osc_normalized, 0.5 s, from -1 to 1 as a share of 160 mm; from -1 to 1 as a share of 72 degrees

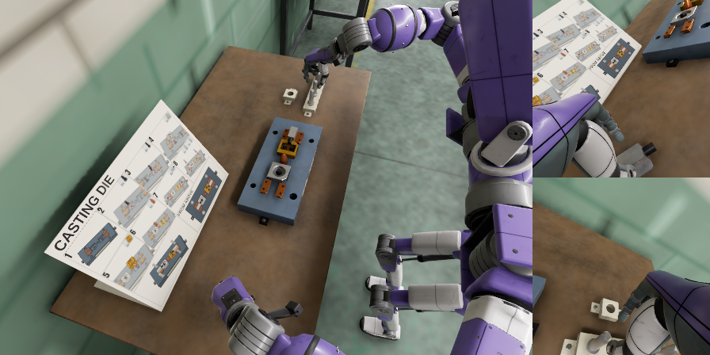R 533 -362 114, 0 0 -100, 93 -36 0, 17, tips 15 25 124, 15 69 125, 6 44 74, -10 40 66. L 529 360 54, 0 0 -100, -81 59 0, 21, tips 15 -22 124, 15 -72 125, 6 -44 74, -10 -40 66. Base. Camera 409 494 792, 19 -54 -82, -95 -31 -2

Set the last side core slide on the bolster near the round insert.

[0.000, 0.000, 0.000, 0.000, 0.000, 0.000, 0.65, 0.000, 0.000, 0.000, 0.000, 0.000, 0.000, 0.000, 0.000, 0.000, 0.000, 0.000, 0.000, 0.003, -0.003, -0.129, 0.000, 0.000, 0.000, 0.75, 0.002, -0.029, 0.000, 0.002, 0.029, 0.000, -0.001, 0.001, 0.001, 0.000, -0.007, 0.000, 0.000, 0.000, 0.000]
